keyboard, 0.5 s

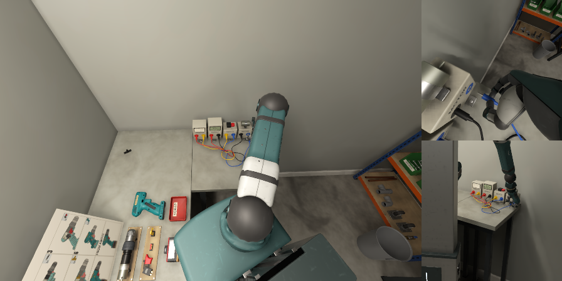R 249 917 688, -52 79 33, 84 55 1, 0, tips 18 35 106, 20 56 108, 6 46 62. Base. Camera 950, 0 80 60, 100 0 0

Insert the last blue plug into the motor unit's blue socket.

> r1 w11 k7 q3 j2 x1 thumb 2 0 0 middle 0 0 1
